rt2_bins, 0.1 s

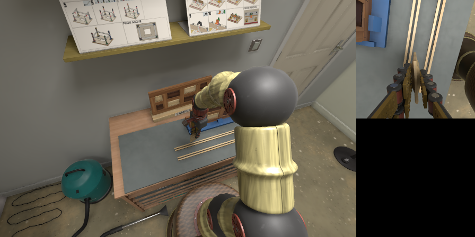R 449 -107 184, 0 0 -100, -98 -17 0, 13. Camera 45 163 947, 57 -22 -79, -36 -93 0

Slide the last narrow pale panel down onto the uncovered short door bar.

0 141 120 141 128 127 123 241
